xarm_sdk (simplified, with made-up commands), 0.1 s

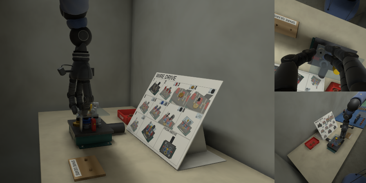R 521 -202 135, 0 -1 -100, -23 97 0, 23, tips 0 -23 177, 15 22 178, -15 23 178. Camera 341 -1029 323, 44 89 -14, 90 -44 3
arm.set_servo_cartesian([521.4, -202.1, 134.8, -179.7, -0.2, -166.8])
arm.set_gripper_position(130)
arm.move_thumb(0.0, -23.5, 176.9)
arm.move_index(15.2, 21.7, 177.6)
arm.move_middle(-15.2, 22.8, 178.4)

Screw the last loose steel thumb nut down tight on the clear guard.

arm.set_servo_cartesian([522.6, -201.8, 134.6, -179.8, -0.2, -142.7])
arm.set_gripper_position(129)
arm.move_thumb(0.0, -23.2, 176.8)
arm.move_index(15.2, 21.7, 177.5)
arm.move_middle(-15.2, 22.5, 178.4)
